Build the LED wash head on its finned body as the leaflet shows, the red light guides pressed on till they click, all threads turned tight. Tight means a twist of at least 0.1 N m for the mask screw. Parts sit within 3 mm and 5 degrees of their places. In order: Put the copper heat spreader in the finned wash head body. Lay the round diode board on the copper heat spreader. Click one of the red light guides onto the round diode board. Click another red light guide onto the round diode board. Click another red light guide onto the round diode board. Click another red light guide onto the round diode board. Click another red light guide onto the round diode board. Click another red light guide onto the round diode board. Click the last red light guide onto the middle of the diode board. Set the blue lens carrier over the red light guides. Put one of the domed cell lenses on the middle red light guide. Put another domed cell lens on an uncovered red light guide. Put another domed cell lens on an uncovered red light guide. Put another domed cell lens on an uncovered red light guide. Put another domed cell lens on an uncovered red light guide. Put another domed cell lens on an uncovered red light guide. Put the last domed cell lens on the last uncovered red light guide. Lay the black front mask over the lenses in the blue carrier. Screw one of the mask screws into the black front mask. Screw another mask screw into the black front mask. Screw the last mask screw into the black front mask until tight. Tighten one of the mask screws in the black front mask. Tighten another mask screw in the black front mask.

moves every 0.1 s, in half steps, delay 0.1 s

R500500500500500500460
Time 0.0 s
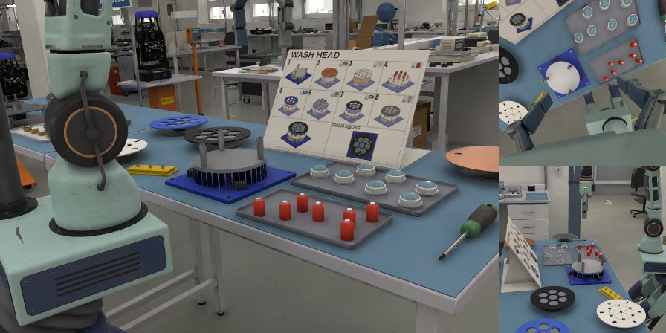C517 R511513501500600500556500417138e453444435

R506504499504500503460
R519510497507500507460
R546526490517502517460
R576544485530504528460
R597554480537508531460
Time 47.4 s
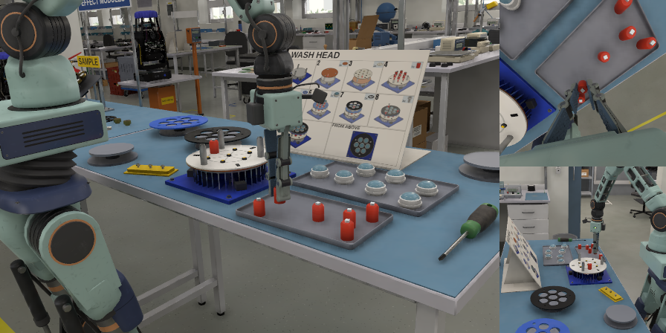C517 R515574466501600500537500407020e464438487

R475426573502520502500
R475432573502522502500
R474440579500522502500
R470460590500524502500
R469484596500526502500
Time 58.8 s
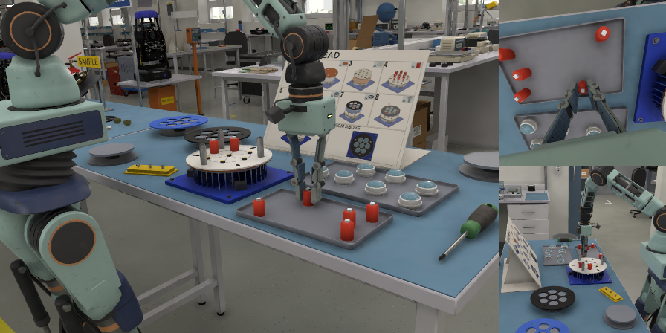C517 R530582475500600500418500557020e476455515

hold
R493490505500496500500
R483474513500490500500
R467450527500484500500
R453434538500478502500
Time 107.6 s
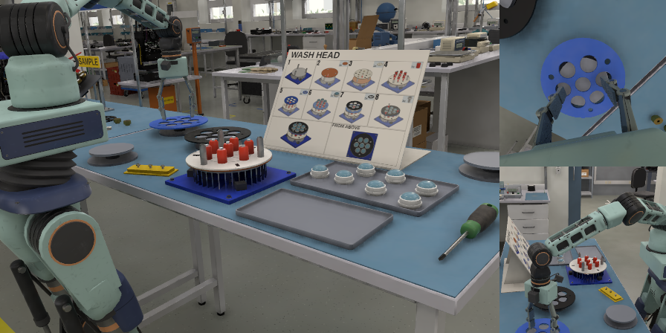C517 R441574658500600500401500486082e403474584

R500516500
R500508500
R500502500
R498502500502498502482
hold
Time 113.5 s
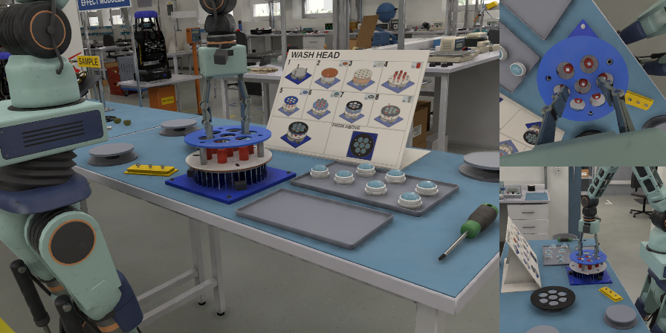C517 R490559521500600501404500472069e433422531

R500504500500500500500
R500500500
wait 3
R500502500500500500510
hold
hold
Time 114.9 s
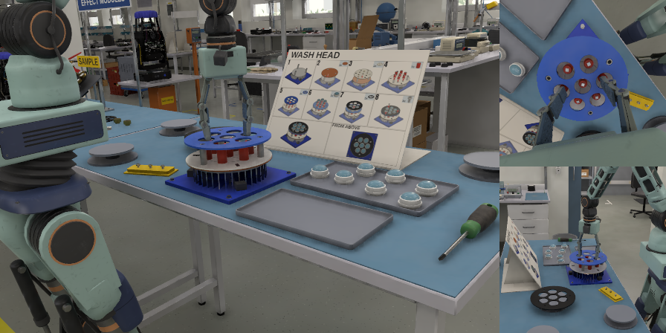C517 R490558521500600501404500473080e432422530

hold
hold
hold
hold
B500499500
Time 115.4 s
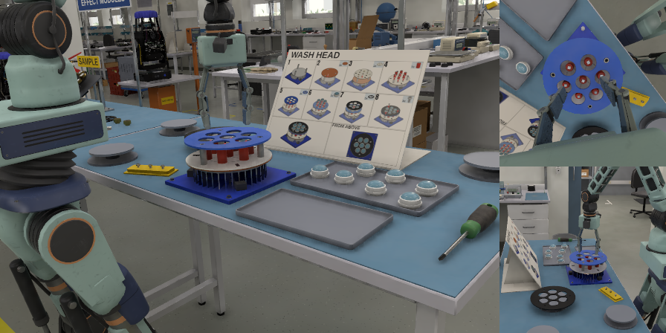C517 R490553521500600501404500472080e429420528

B499496500
B498491500
B497486500
B497482500
B496479500
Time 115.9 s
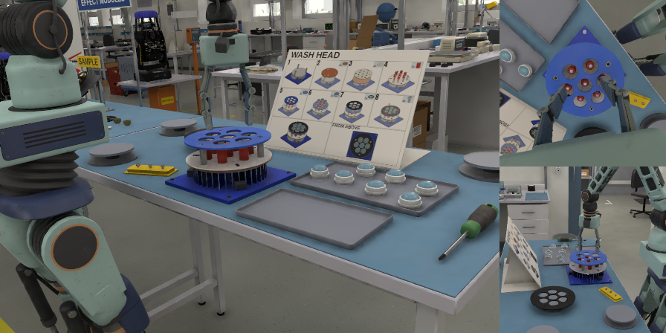C517 R492553518500600501404500472080e431420525

B495475500
B495472501
B494469501
B494466500
B493465500
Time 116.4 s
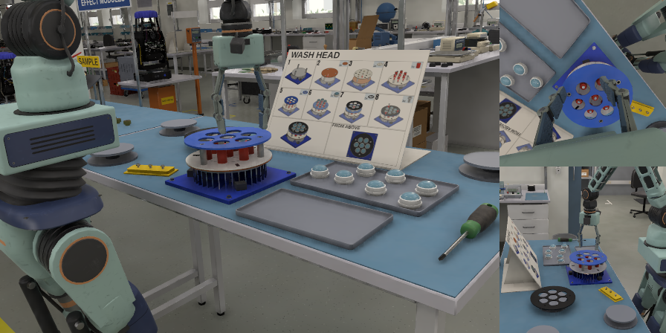C517 R500553506500600501404500472080e439420513

B493464500
B493463501
B493463501
B493463500
B493465500
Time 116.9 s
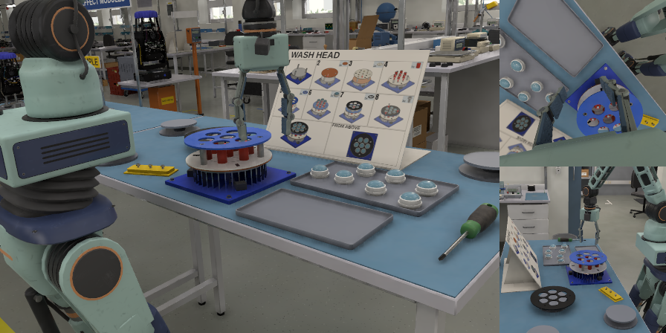C517 R511553489500600501404500472080e451420497

B494467500
B494469501
B495471500
B495475500
B496478500
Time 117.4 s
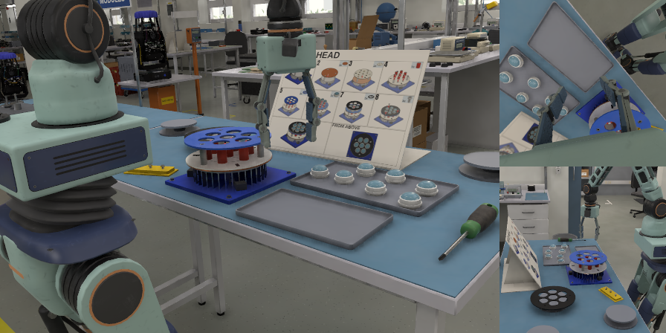C517 R522553474500600501404500472080e461420482

B497482501
B498487500
B498491500
hold
hold
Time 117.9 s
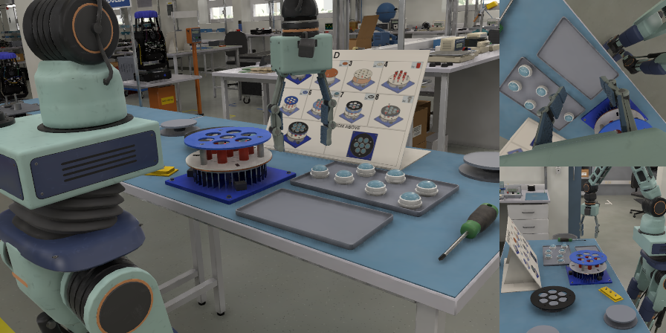C517 R527553467500600501404500472080e467420474

hold
hold
hold
R502500511500498500468
R508500526500492500500
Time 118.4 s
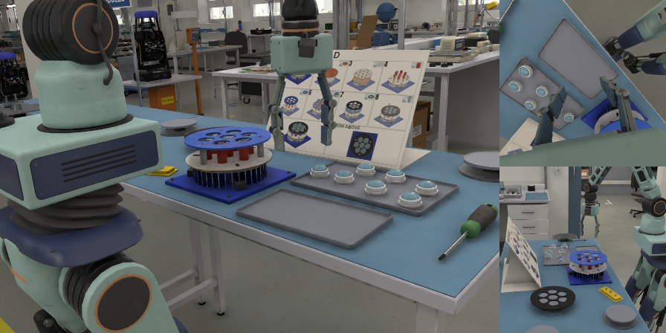C517 R527553467500600501404500472080e467420474

R515500553500484500500
R521500577500478500500
R526500592500474500500
R526504592500474500500
R526516594500472500500
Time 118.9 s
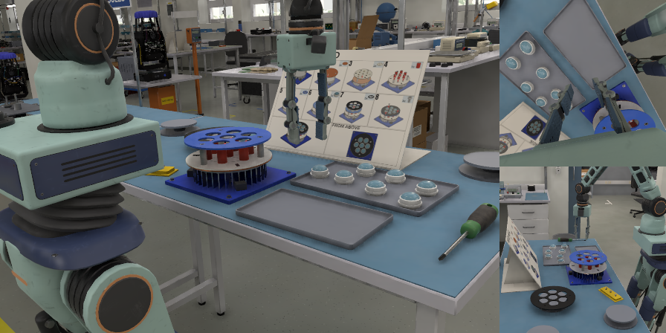C517 R532553483499600500410500457047e468423481

R525532590502474498500
R522550583502476498500
R522564573502478498500
R520570569502480498500
R519568564502482500500
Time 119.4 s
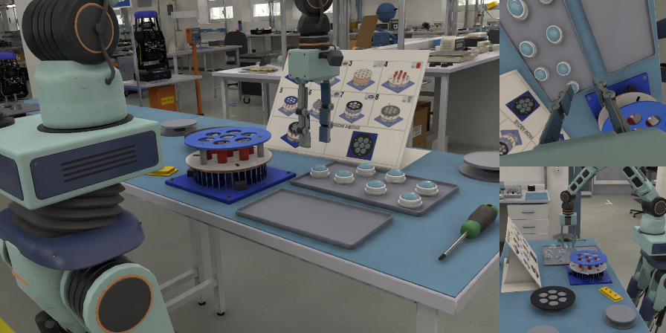C517 R538563506499600500423500437047e475434493

R514550547502486500500
R509530530502492498500
R504512513
R502504502500498498500
R500500498
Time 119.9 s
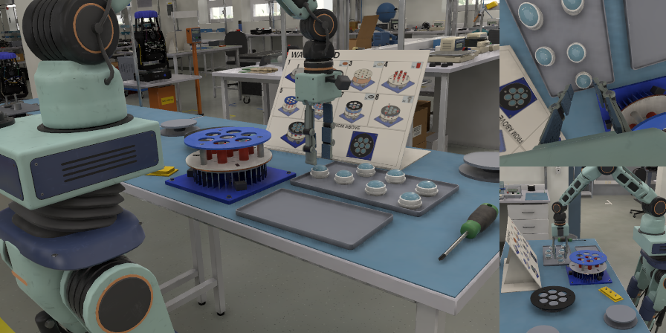C517 R541575518499600501430500429048e481445500

hold
hold
R500500500
hold
R499504496
R499508494500502500500
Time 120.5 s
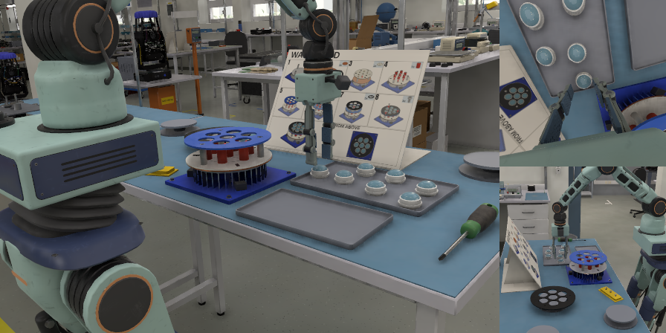C517 R541575518500600500430500428047e480444500

R499518496
R500524498
R500524498
R502516500
R500508500
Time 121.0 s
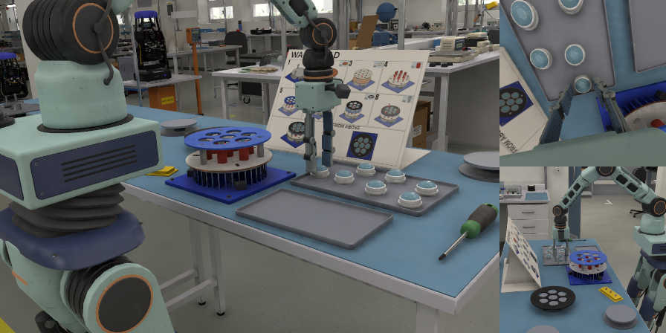C517 R541580517500600500430500429048e482447501

hold
hold
R500500500500500500483
hold
hold
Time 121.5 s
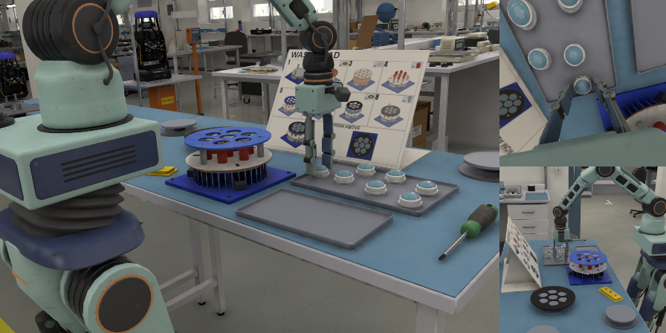C517 R541581517500600500430500429045e483447501

hold
hold
R500500500500500500492
hold
hold
R500490500
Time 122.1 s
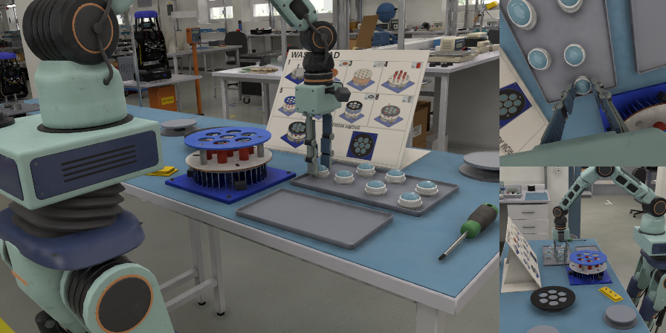C517 R541581517500600500430500429037e483447501

R498474500
R492446501500498500500
R483422503
R463416504500496500500
R444420504500494502500
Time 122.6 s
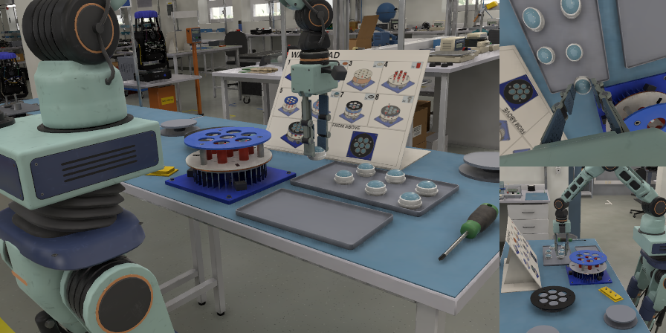C517 R538567517500600501431501428037e477440498

R432426504498494502500
R426436505498494502500
R418454506500492502500
R407470508500490502500
R403486509498490500500
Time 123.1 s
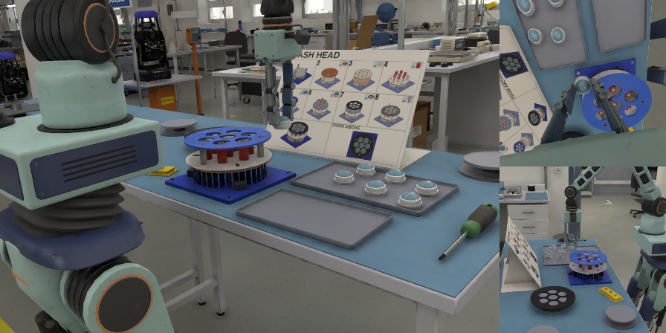C517 R518550518500600501436501423037e460425489

R401496509498490500500
R403500507500492502500
R413502507500492502500
R438516505500494502500
R465528502500496502500
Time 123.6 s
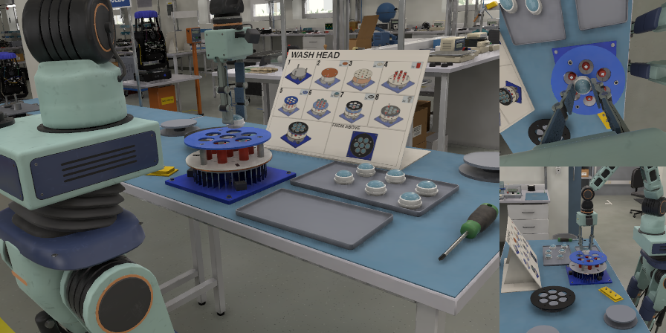C517 R492550520501600500443501418037e446418480

R487520502
hold
R500500500
hold
hold
hold
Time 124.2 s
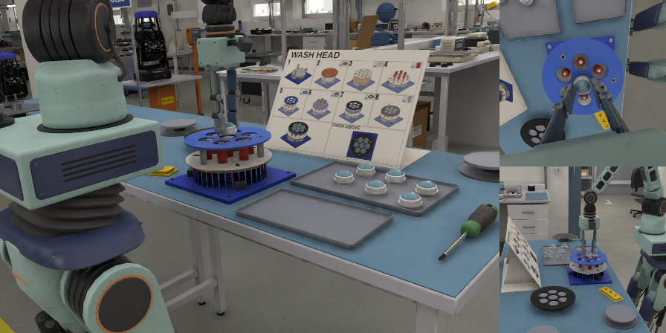C517 R489554521500600500443500418037e446418482

hold
R500504500
R500508500
R500510500
R500510500
R500510500
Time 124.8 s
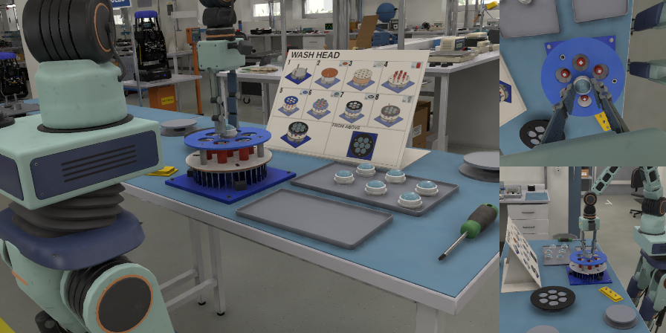C517 R489555521500600500443500418037e446419483

R500508500
hold
hold
hold
R500500500500500500510
R500500500500500500507
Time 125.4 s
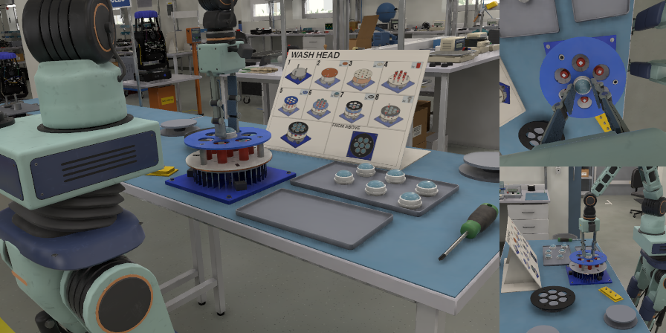C517 R489557521500600500443500418037e446420484

hold
hold
R506486499500500500504
R517462497
R539458489
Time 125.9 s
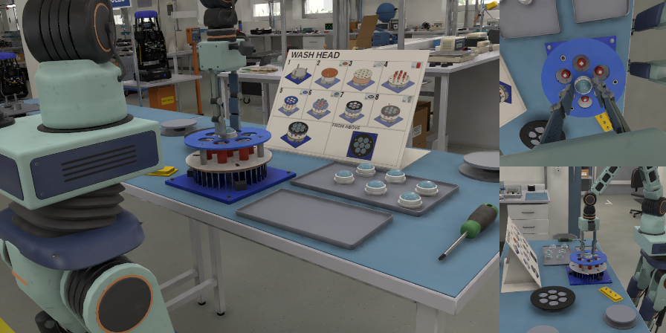C517 R490554521500600500443500418047e446419483

R568476482
R591496477e535514520
R600502475
R598502473
R600502473
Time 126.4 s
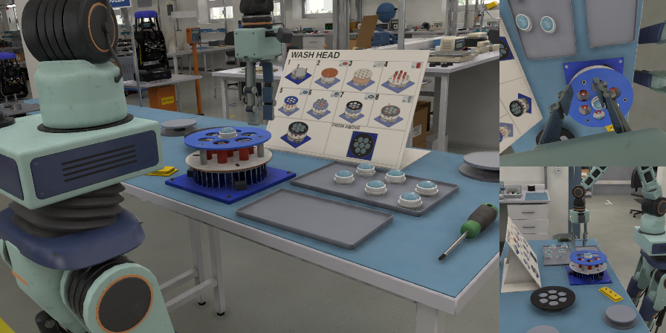C517 R512550515499600500443500418048e453420484

R598514475
R591536477
R583556478
R574566481
R572572482
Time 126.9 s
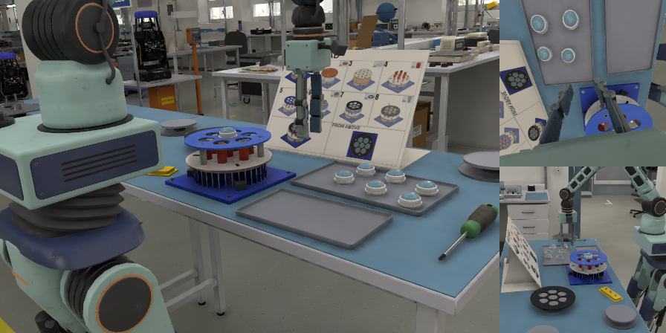C517 R537559508499600500443499418048e471430490

R572574482
R560562484
R541544489
R521522496
R509508497
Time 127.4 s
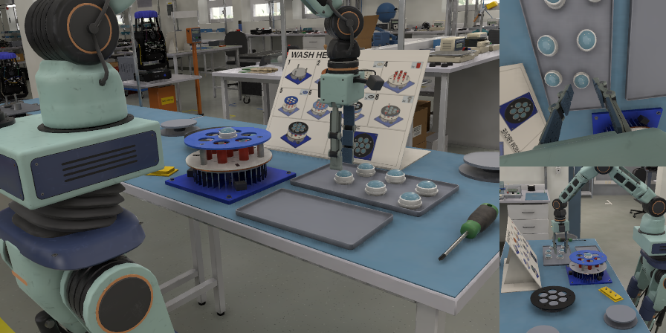C517 R553575504499600500443500418048e489445493

hold
hold
hold
hold
R500512502
R500522502
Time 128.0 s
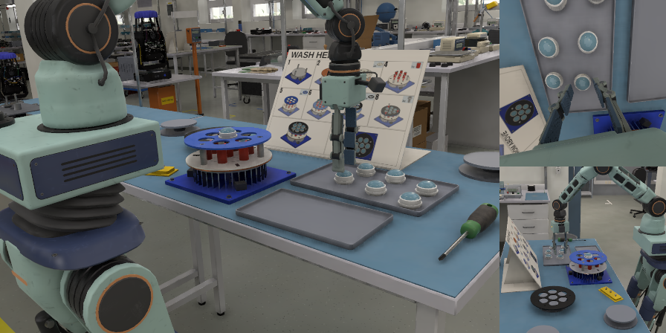C517 R553575504500600500443500418048e490446493

R500526500
R500524500
R500514500
hold
hold
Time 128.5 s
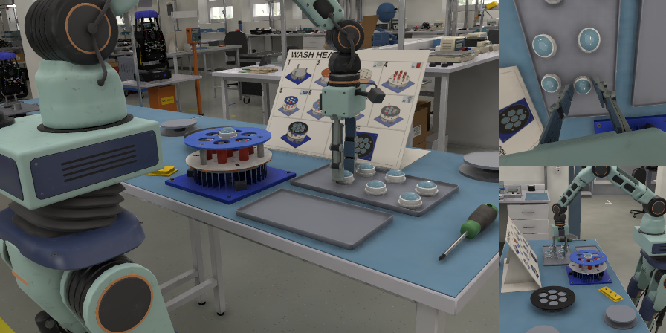C517 R553581505500600500444500417048e492449494

R500500498500500500483
hold
R500500500
hold
hold
hold
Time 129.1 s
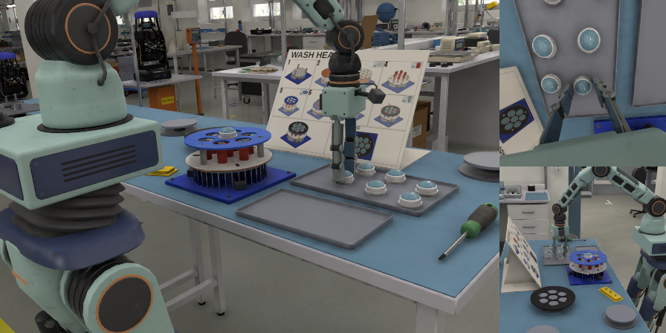C517 R553581504500600500443500417043e492449494

hold
hold
R500500500500500500492
hold
hold
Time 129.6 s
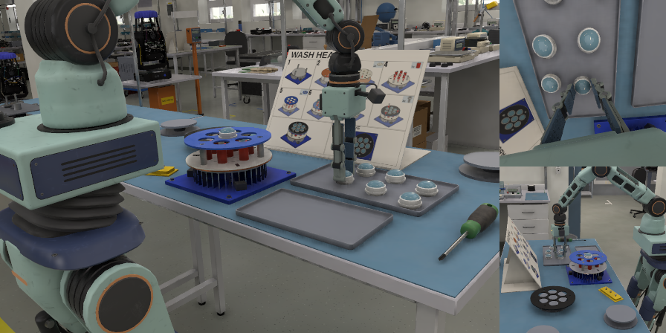C517 R553581504500600500444500417037e492449494

R489488504
R472470509500498500500
R450446518500496500500
R435430523500496500500
R429422524500496500500
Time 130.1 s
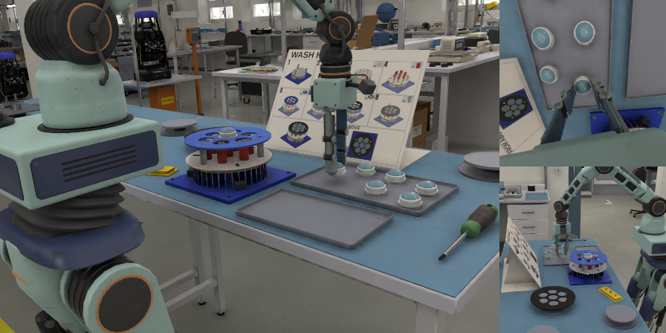C517 R547574506500600501445501417037e486443494

R424422525500494502500
R426424526498494502500
R426424528498496502500
R422426527500496502500
R418436526500494502500
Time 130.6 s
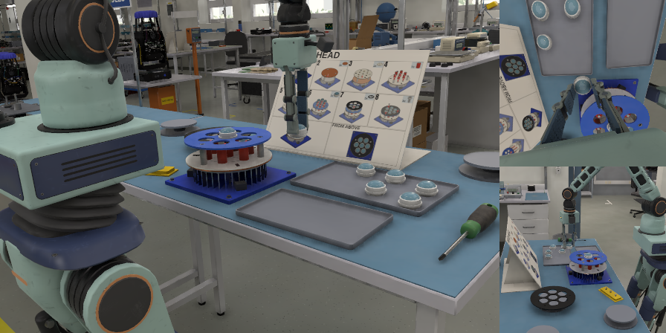C517 R527553514501600501449501414037e464426488

R409456531500492502500
R402480536500494502500
R400494537500494502500
R400502535500492502500
R403514534500492500500
